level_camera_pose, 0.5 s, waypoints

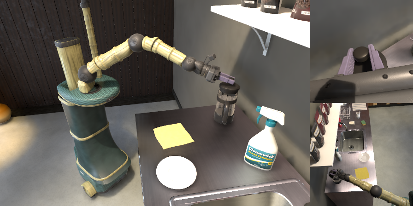R 364 449 901, 90 27 -35, -34 -7 -94, 30. Camera 682, -2 53 85, 100 4 0
R591612475590527465466493406030

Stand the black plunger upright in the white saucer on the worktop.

R585610474592516464464501407000
